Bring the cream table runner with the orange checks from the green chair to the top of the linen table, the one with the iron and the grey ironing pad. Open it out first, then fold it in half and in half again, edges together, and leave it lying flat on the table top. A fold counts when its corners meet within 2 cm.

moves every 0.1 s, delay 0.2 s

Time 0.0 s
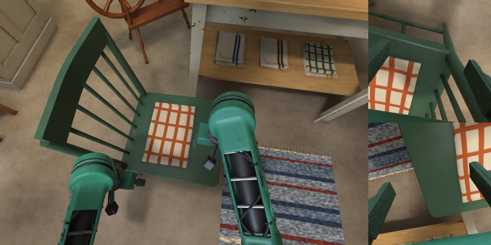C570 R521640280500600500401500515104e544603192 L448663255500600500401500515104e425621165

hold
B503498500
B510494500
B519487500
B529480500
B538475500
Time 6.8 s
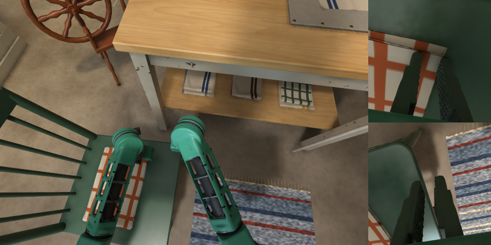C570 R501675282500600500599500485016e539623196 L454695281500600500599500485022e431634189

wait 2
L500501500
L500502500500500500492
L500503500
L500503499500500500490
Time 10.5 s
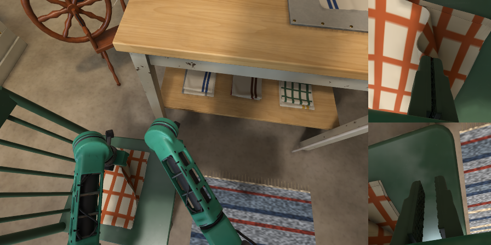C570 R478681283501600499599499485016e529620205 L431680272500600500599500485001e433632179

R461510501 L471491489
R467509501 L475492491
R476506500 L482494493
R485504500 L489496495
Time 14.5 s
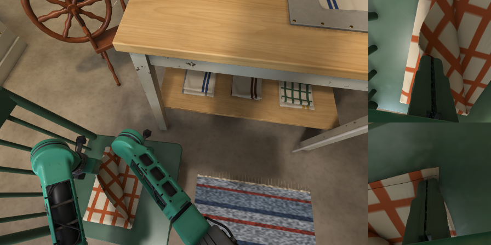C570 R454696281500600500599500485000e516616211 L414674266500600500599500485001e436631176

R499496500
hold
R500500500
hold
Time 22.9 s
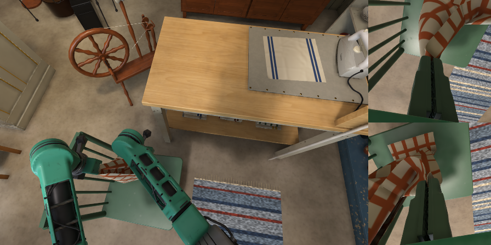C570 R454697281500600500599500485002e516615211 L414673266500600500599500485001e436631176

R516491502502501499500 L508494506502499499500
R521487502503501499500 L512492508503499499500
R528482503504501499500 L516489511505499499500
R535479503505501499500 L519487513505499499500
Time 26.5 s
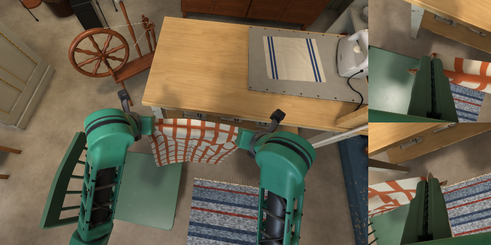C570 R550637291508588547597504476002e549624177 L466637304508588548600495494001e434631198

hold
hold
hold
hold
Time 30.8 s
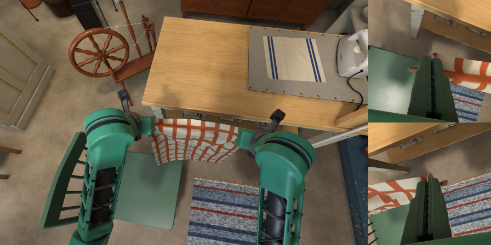C570 R550637291508588547597504476002e549624177 L466637303507588547600495494001e434631198

B526501500
B533501500
B539501499
B544501499
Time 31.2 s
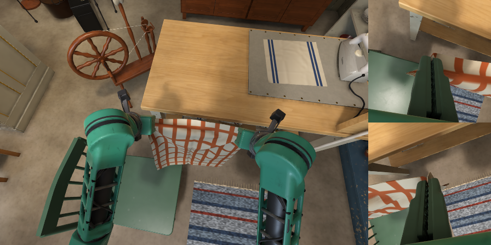C570 R550637291508588547597504476002e549624177 L466637304507588548600495494001e434631198

B550501499
B556501500
B561501500
B564501499
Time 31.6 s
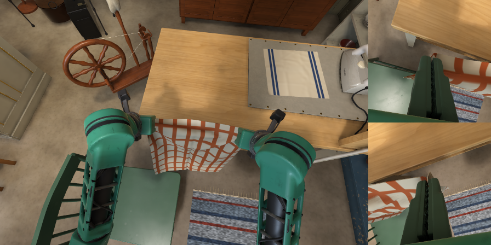C570 R550637290508588547597504476002e549624177 L466637303507588547600495494001e434631198

B567502499
B570502499
B573502500
B573501499
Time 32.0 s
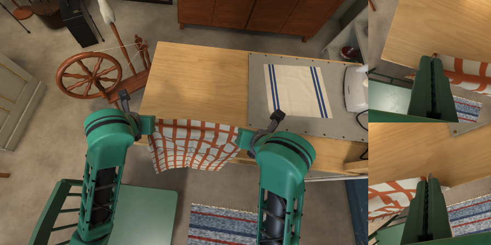C570 R550637291508588547597504476002e549624177 L466637304507588548600495494001e434631198

B574501499
B574502499
B573502500
B571502500
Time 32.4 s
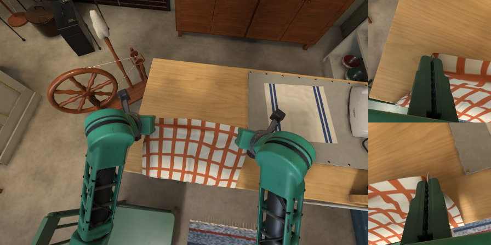C570 R550637291508588547597504476002e548624177 L466637304508588548600495494001e434631198

B569501499
B566501499
B563501499
B559502500
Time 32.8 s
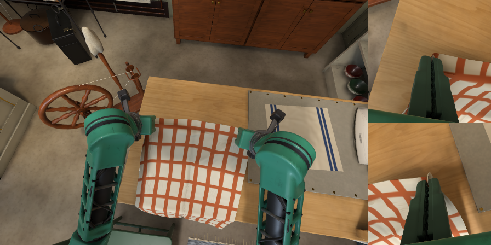C570 R550637291508588547597504476002e549624177 L466637304508588548600495494001e434631198

R500500500 B554502500
B548501499
B542501499
B535501500
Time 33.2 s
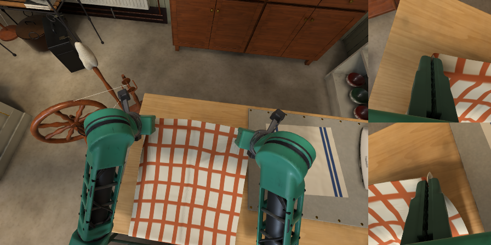C570 R550637291508588547597504476002e549624177 L466637304507588548600495494001e434631198

B529501500
B523500500
B516500500
B508500500
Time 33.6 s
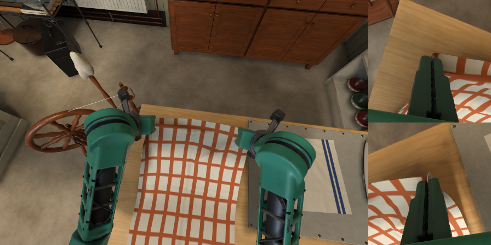C570 R550637291508588547597504476002e549624176 L466637304508588548600495494001e434631198

hold
hold
hold
hold
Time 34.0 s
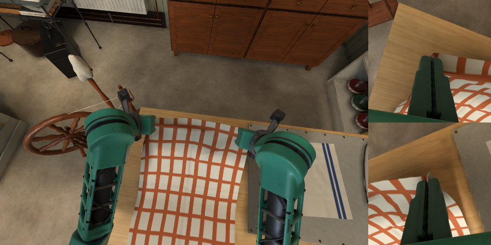C570 R550637291508588547597504476002e549624177 L466637304508588547600495494001e434631198

hold
hold
hold
hold
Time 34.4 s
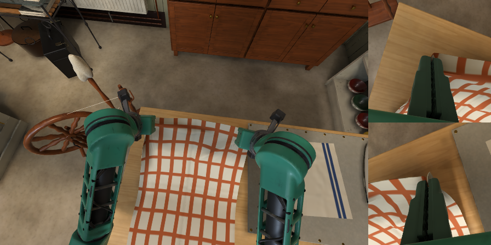C570 R550637291508588547597504476002e549624177 L466637304508588548600495494001e434631198

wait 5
R500505502499500500500 L500505502499500500500
R501512504498500500500 L500512504497500500500
R501522507495500501500 L500522507495500501500
R501530510494500501500 L501530509494500501500
R502538513492500501500 L501538512492500501500
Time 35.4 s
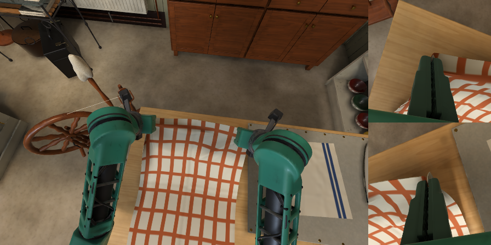C570 R550642292507590544597504476002e549625178 L466642305507590544600495494001e434631199

R502544515491500502500 L501544514491500502500
R502545516490500502500 L501546515490500502500
R502545516490500502500 L501546515490499502500
R502544516490500502500 L501544515490499501500
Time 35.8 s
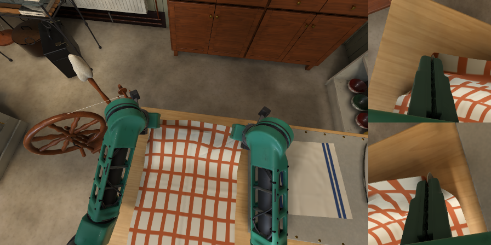C570 R551660298505595532597503476002e549625187 L467659311505595532600497494001e436631205

R502542516491500502500 L501542516490500501500
R502537518491499501500 L502538517490500501500
R502534519490500501500 L502534518490500502500
R503528521490500501500 L502529520490500502500
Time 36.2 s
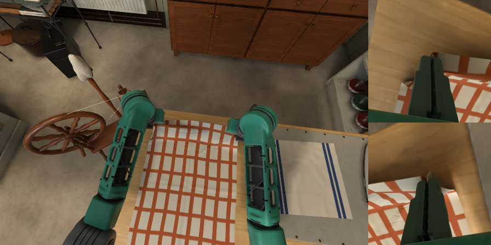C570 R552677305503598517597502476002e549624200 L467677317503598517600498495001e439629217

R503526521490500502500 L503525521490500501500
R503520520492500501500 L503520521492500501500
R503516518494500501500 L503516519494500501500
R503510516 L502511516
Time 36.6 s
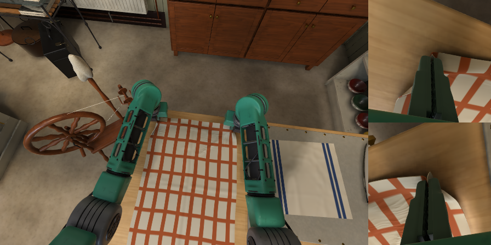C570 R553688313501600503597500476002e550618217 L468688326500600503600500495001e443623232

R502506514499500500500 L502505513499500500500
R501502509 L501502509
R500501505500500500534 L501501506500500500534
R500500503
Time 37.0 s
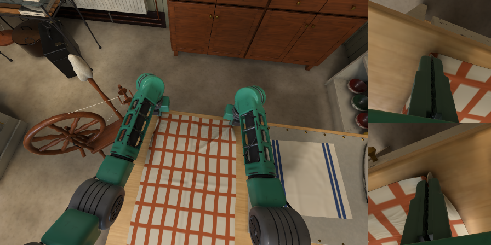C570 R554691319500600500597500476002e550613226 L469691331500600500600500495001e445618240

hold
hold
hold
hold
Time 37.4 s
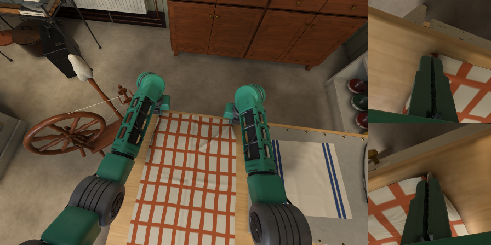C570 R554691320500600500597500476002e550613227 L469691332500600500600500495004e445618241

R500500500
hold
hold
hold
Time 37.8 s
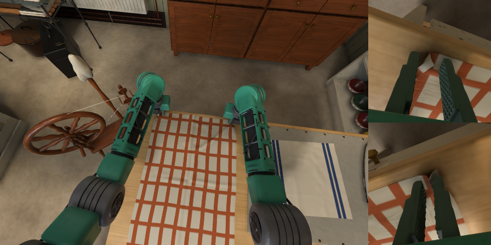C570 R554691320500600500597500476021e551613226 L469691332500600500600500495035e445618241

hold
hold
R501500500
R506500499 L500500501
R511500498 L501501502
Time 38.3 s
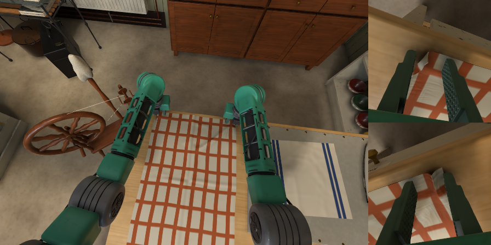C570 R554691320500600500597500476036e551613226 L469691332500600500600500495035e445618241

R518501497 L501501503
R521502497 L501502504
R517504498 L499502504
R511505499 L495502503
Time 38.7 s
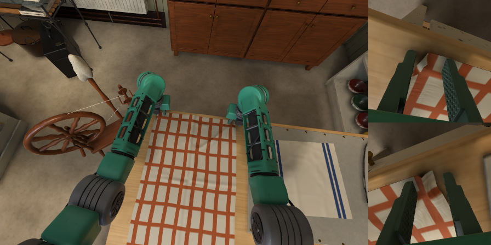C570 R559692319500600500597500476036e553613226 L470692333500600500600500495035e445617242

L488501502
R502502499 L484501503
L481500503
L481500503
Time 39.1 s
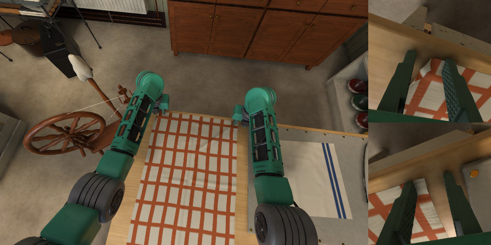C570 R563693319500600500597500476036e554613226 L466692334500600500600500496035e444617243

L484501503
L488502502
L493502501
hold
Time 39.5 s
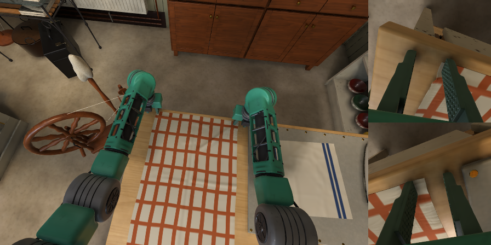C570 R564693319500600501597500476036e554613226 L459693336500600500600500495035e442617243

L499501500
hold
hold
L500501499
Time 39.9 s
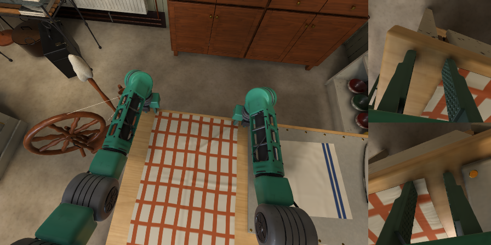C570 R563693319500600501597500476036e554613226 L458693336500600500600500495036e441617244

R500501499 L500500499
R500496498 L500496498
R499491495 L500491496500499500500
R498484489500504500500 L499484489500496500500
R497481480500510500497 L498480480500491500497
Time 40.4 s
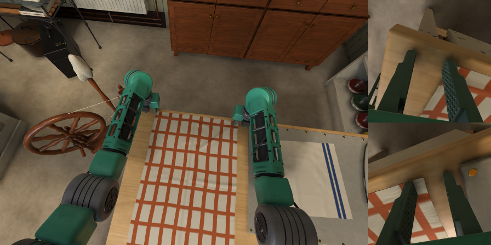C570 R563691318500600500597500476036e554614225 L458691335500600500600500496035e441617243

R495482467500518500500 L498481466500483500500
R492486455499525500494 L498485453499475500495
R490492444499533500500 L497492441499467500500
R489495438499539500492 L496496434499461500500
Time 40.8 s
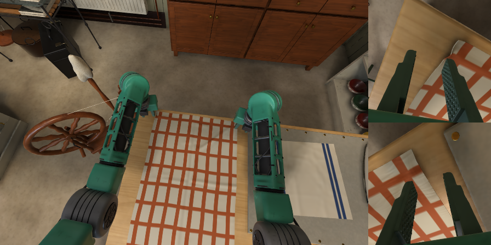C570 R561684306500600501589500454036e552619211 L457684323500600501598500518035e439624229

R488499434499541500500 L496499431499459500496
R489499434499541500497 L496499431499458500494e488511437
R489499435500541500500 L497499432499458500500e487508437
R489499435500541500500 L497499433499459500500
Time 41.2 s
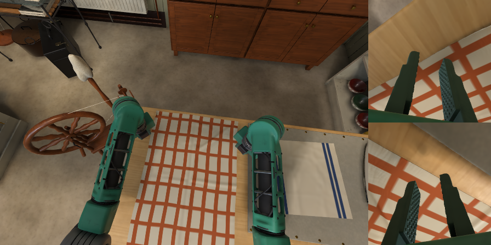C570 R557682280500600500550500414025e549623185 L456682295500600501573499568024e434631203

R489500441499537501500e497495442 L497500438499463500500
R491500451499532501497 L497500447499468500500
R494499466499523500500 L498499464499477500500
R496500477500515500500 L499500477500485500497
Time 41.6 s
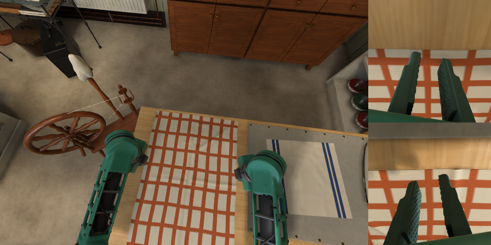C570 R552682256500600501500501400022e548621161 L454682270500600500528500596024e428630180

R498500489500507500500 L500501489500492500500
hold
hold
hold
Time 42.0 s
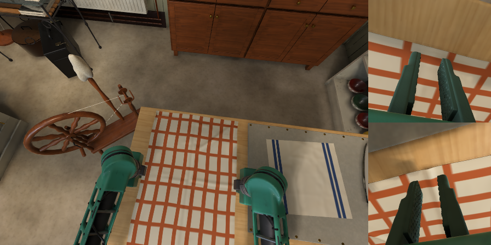C570 R551682249500600500486500401022e548619154 L454682263500600500514500599024e426628173

hold
hold
hold
R497508502500500500506 L504508500500501500506
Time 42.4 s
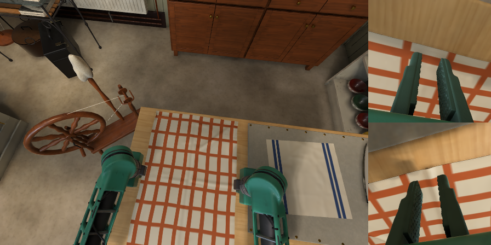C570 R551682249500600500486500401022e548620155 L454682263500600500514500599021e426628173

R494517503 L508516499
R493523503 L510522499
R494523502 L509523500
R496519501 L505520500
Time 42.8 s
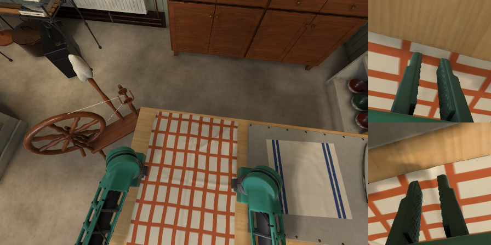C570 R549687250500600500486500401022e548621156 L457687263500600500515500599025e425629174

R498515500 L502515500
R499509500 L500508500
R500505500500500500493 L500505500500500500493
hold
